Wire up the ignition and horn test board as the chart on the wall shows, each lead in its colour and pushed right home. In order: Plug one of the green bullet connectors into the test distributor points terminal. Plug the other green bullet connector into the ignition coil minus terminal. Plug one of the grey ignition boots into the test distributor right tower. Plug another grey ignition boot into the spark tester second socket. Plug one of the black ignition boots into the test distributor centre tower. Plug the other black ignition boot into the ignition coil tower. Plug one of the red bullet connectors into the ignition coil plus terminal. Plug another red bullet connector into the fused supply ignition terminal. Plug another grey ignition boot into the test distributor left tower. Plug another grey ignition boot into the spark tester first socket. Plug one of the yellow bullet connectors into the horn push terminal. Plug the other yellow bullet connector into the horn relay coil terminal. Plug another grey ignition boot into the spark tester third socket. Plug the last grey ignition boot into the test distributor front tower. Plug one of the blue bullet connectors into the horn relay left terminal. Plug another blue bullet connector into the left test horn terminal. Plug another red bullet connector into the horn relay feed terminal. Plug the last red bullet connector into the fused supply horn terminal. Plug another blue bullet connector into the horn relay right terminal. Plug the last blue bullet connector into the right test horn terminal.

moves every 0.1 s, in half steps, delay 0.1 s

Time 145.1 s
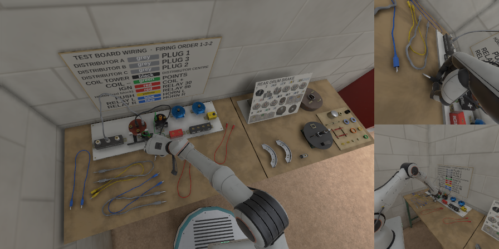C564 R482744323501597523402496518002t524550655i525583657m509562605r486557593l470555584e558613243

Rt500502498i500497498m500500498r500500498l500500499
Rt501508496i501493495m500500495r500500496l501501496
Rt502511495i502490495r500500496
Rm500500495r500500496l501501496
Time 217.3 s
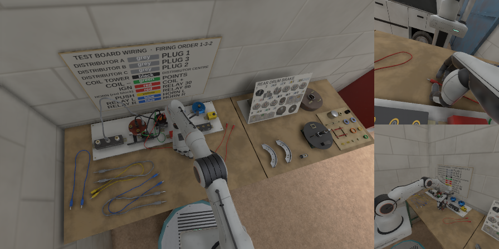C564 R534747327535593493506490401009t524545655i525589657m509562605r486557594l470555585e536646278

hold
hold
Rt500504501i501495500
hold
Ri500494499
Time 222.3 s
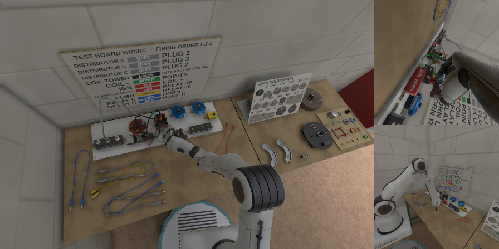C564 R503724350481530593402497481000t525553655i526578657m509564589r485561579l469560572e555605260

hold
R499496498
hold
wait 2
R504500499501500502500
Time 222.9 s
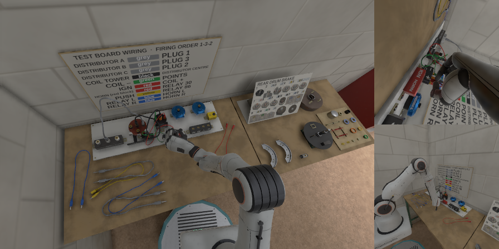C564 R503724350481530593402497481000t525553655i526578657m509564589r485561579l469560572e555605260

R504502499499500502500
R504504499499500502500
R503506497
R503506497
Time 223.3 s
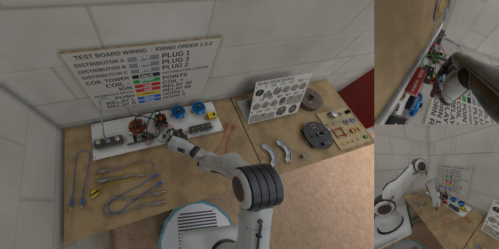C564 R503725350480531593402495481000t525553655i526578657m509564589r485561579l469560572e555606261

R501504498
R501504498
R501504498
R502504499
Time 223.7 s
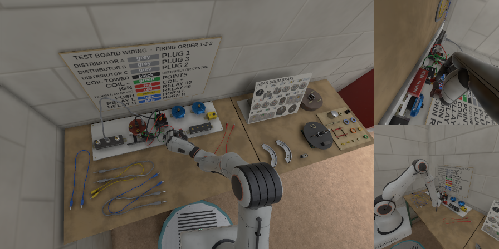C564 R503726349480531593402495481000t525553655i526578657m509564589r485561579l469560572e555607262

R500504500
R499504498
R501504498t501507497i501494497
R501504498t502506497
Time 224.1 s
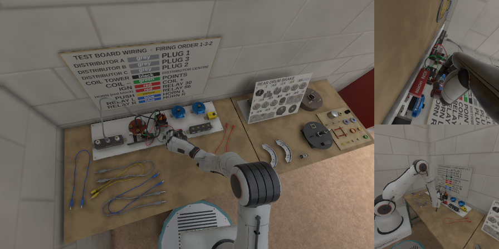C564 R503727350480531593402495481000t524553655i526578657m509564589r485561579l469560572e555608263

R501498498t502508497i501493497
Rt502509496i501492496
hold
hold
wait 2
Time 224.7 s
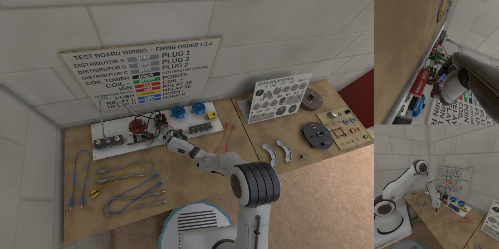C564 R504728349480531593402496481000t524553655i526578657m509564588r485561579l469560572e555608263

hold
R502500499t502510495i502491495
R502504499i502490495
R501508498t502512494i502489494
R501512498t503514493i503487493
R503512497t503516491i503485491
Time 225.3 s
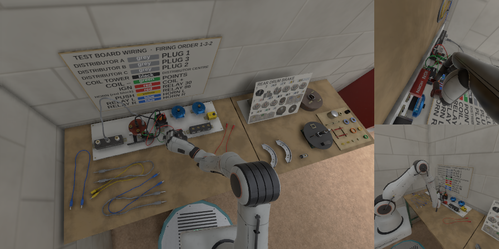C564 R504728350480530593402495481000t524553654i526578657m509564588r485561579l469560572e555608263

R503512497t504518491i503483490
R503514497t504520489i503481488
R501516498t505521488i504479487
R503520495i503479487
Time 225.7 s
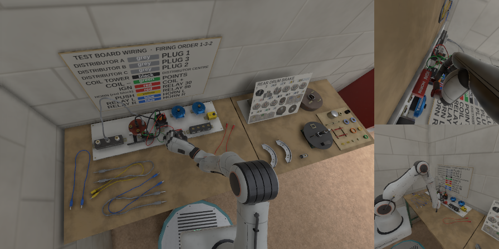C564 R504729350480530593402495481000t524554654i527578657m509564588r485561579l469560572e555610264

R503522495
R501518498
R501520498
R503522497t505520489i504479486
